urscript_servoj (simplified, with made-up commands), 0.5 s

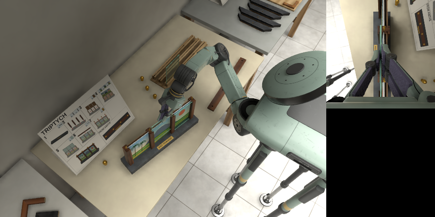R joints 35 106 -49 118 -63 90 18, 535 253 249, 11 44 -89, 97 -23 1, 3. Torso joints 607. Base. Camera 154 764 1360, 32 -42 -85, -80 -60 0
servoj([0.6044, 1.8496, -0.8619, 2.0546, -1.1048, 1.5740, 0.3222])
rq_move(250)
set_torso([0.607])
set_base([0.000, 0.000, 0.0000])

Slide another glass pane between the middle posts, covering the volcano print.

servoj([0.6146, 1.8084, -0.8986, 2.1118, -1.1432, 1.5458, 0.3337])
rq_move(255)
